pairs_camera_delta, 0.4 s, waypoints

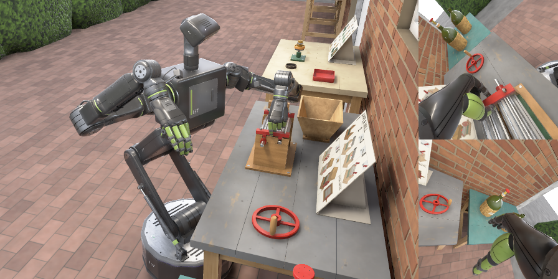R -100 7 1120, -2 87 49, 69 37 -62, 96, tips 15 -12 123, 21 106 124, 4 106 125, -13 107 122, -28 104 102. L 265 -34 1579, 3 78 63, 28 -61 74, 6, tips 14 -33 124, 15 -62 125, 7 -45 63, -10 -42 56, -22 -42 51. Base. Camera 925, 2 -87 -49

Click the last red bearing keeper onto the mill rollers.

R: position x=+0 y=+0 z=+0 rotation rx=-0.1 ry=+0.0 rz=+0.0 thumb thumb_x=+0 thumb_y=+0 thumb_z=+0 | L: position x=+0 y=+2 z=+1 rotation rx=+0.2 ry=+0.1 rz=+0.3 grip=-6 thumb thumb_x=+5 thumb_y=-36 thumb_z=-18 index index_x=+7 index_y=+35 index_z=-19 middle middle_x=+0 middle_y=+0 middle_z=+0 ring ring_x=+0 ring_y=-1 ring_z=+0 little little_x=+1 little_y=+1 little_z=+0 | base forward=+0 left=+0 turn_left=+0.0
